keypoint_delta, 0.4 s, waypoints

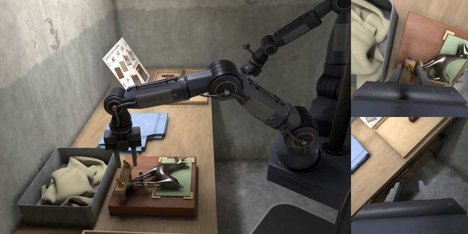R 285 575 1351, -46 85 26, 68 14 72, 50. L -187 606 792, 1 100 -1, 99 -1 12, 40. Base. Camera 731, -2 49 87, 100 5 0

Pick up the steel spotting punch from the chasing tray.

R500500500 L511460517495500504495498501
